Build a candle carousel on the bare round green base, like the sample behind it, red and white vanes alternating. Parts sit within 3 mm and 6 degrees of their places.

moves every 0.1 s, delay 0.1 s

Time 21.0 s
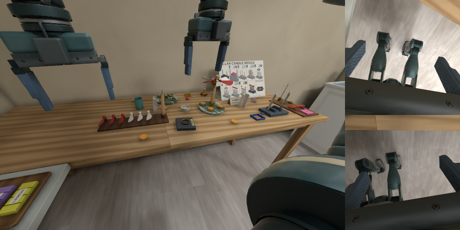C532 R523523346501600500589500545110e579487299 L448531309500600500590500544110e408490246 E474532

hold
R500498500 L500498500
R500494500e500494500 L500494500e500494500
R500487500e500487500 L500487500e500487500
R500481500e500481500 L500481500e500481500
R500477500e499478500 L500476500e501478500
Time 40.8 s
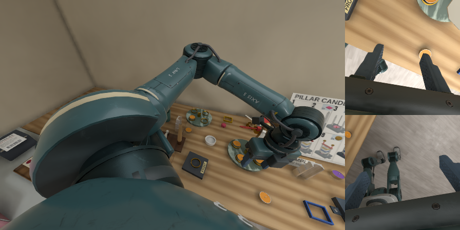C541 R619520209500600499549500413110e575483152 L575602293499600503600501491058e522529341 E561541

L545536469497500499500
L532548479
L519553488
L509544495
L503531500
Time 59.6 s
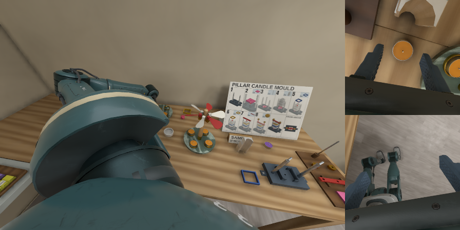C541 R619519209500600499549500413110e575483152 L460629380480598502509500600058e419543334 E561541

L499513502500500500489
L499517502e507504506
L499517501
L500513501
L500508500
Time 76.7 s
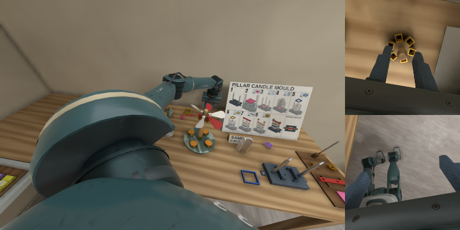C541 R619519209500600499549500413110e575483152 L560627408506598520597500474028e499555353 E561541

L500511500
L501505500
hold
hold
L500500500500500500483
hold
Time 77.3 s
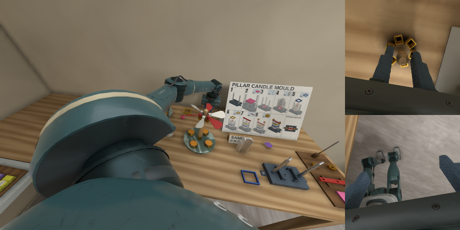C541 R619519209500600499549500413110e575483152 L560630408506598520597500474028e500557352 E561541

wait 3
L500500500500500500492
hold
hold
L500491500
L499479500
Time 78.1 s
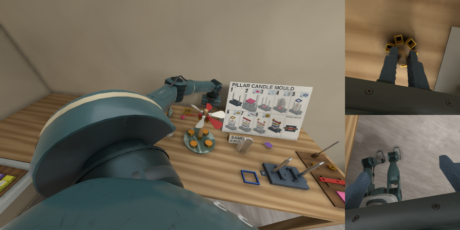C541 R619519209500600499549500413110e575483152 L560630408506598520597500474017e500556352 E561541

L498461499500498500500
L496447498500495500500
L492437496500490500500
L486436493500485500500
Re500500500 L478438489500480500500e474471506
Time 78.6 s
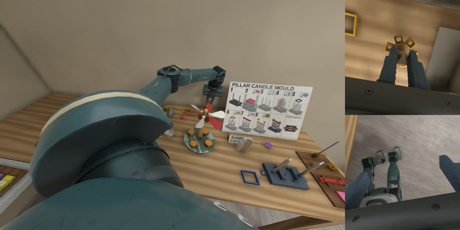C541 R619519209500600499549500413110e575483152 L558605407504598521599500484017e491544356 E561541

L469443485499477500500
L458454479499476500500
L448466475499476501500
L441480474499476501500
L437488477499475500500
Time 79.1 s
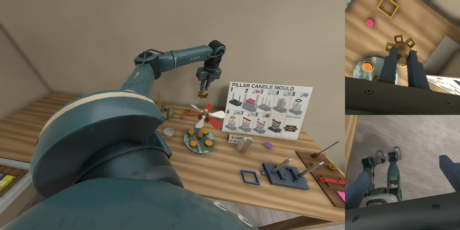C541 R619519209500600499549500413110e575483152 L537581397495598521597499524017e468537357 E561541

L434492488499475500500
L433492502499476501500
L438492520499476501500
L444492534499476500500
L450494544500476500500
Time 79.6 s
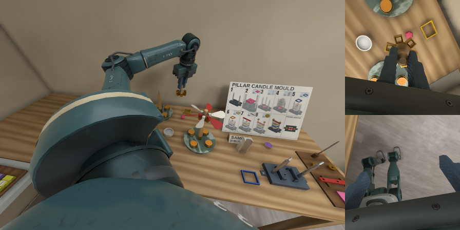C541 R619519209500600499549500413110e575483152 L505576398487598516577500563017e447539353 E561541

L456495549500479500500
L462499549500484501500
L467503544501489501500
L476507532
L486510520501498500500
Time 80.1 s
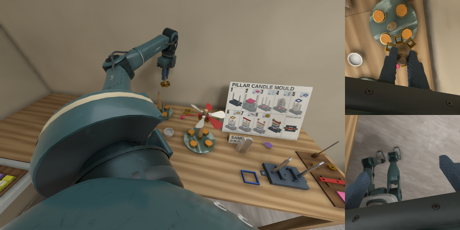C541 R619519209500600499549500413110e575483152 L483575421483598510555501584017e452538354 E561541

L494510510
L498508503
L500504500
hold
hold
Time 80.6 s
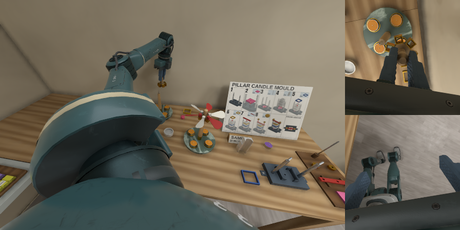C541 R619519209500600499549500413110e575483152 L481579425483598511554500584017e453539354 E561541

L496500492
L490500484
L486501478
L487503478
L491507486
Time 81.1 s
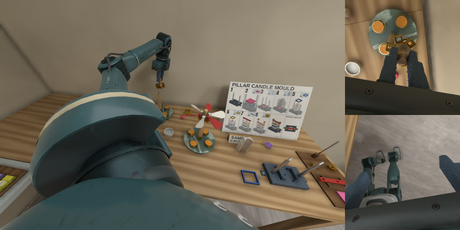C541 R619519209500600499549500413110e575483152 L477579418483598511554500584017e443540350 E561541

L496511495
L500514499
L501515500
L500513500
L500509500
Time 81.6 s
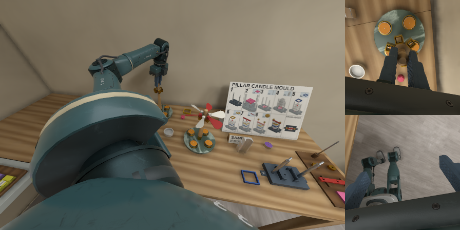C541 R619519209500600499549500413110e575483152 L475586416483598511554500584017e440541349 E561541

L500505500
hold
hold
L500500500500500501511
hold
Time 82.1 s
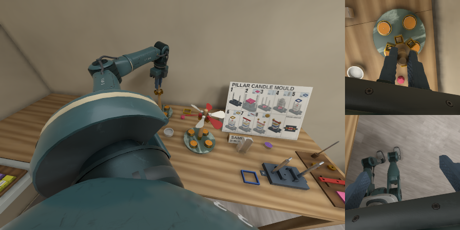C541 R619519209500600499549500413110e575483152 L475587416483598511554500584020e440541349 E561541

L500500500500500500500
hold
L500495500
L500485500
L499473500500499500500
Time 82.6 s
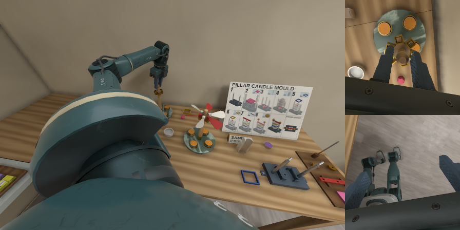C541 R619519209500600499549500413110e575483152 L475585416483598511554500584028e440540349 E561541

L497462499
L492466497500497500504
L483481493500495500500
L469500488499490499500
Re500500500 L455515483499482498500e468510481
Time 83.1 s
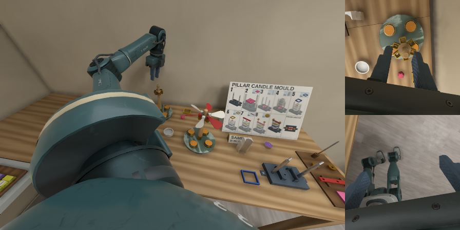C541 R619519209500600499549500413110e575483152 L468573413483598509547500588032e437540348 E561541

L445523479499474498500
L442527477499468497500
L441528476499464496500e464504470
L441528476499462496500e466498467
L440527476500461496500e469500465
